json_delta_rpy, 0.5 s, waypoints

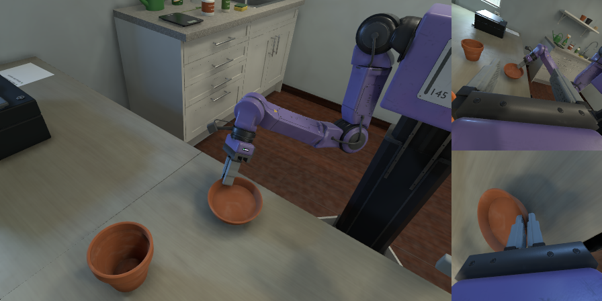R 461 -423 59, 50 6 -87, -53 -77 -36, 10. L 559 15 328, -13 -99 -7, -97 11 23, 94. Camera 922 -130 619, -64 -43 -64, -60 79 7

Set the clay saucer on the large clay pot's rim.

{"right": {"position": {"x": 79.6, "y": -10.5, "z": 95.4}, "rotation": {"roll": 0.5, "pitch": -0.8, "yaw": -18.1}, "grip": 0.00}, "left": {"position": {"x": -0.6, "y": 0.6, "z": 0.0}}}
